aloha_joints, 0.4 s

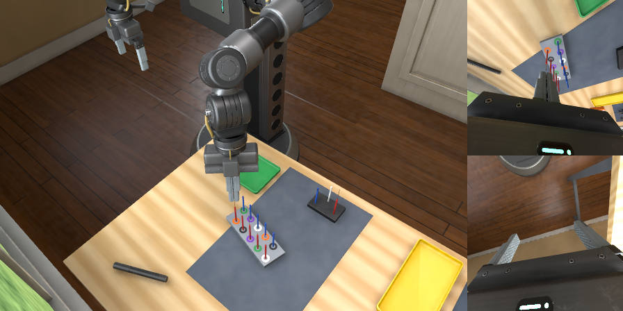R joints 135 -16 -121 77 -54 51 -172, 492 84 194, 0 0 -100, 0 100 0, 110. L joints -49 133 29 73 -62 17 158, 586 611 120, 21 22 -95, -73 68 0, 0. Torso joints 611. Camera 901 1006 812, -42 -52 -74, -73 68 -5
[-0.851, 2.323, 0.498, 1.282, -1.087, 0.303, 2.758, 0.00, 2.350, -0.285, -2.110, 1.342, -0.946, 0.892, -3.002, 1.00, 0.611]

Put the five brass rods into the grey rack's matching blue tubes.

[-0.781, 2.366, 0.478, 1.225, -1.154, 0.380, 2.705, 0.03, 2.350, -0.286, -2.110, 1.341, -0.946, 0.892, -3.002, 1.00, 0.611]
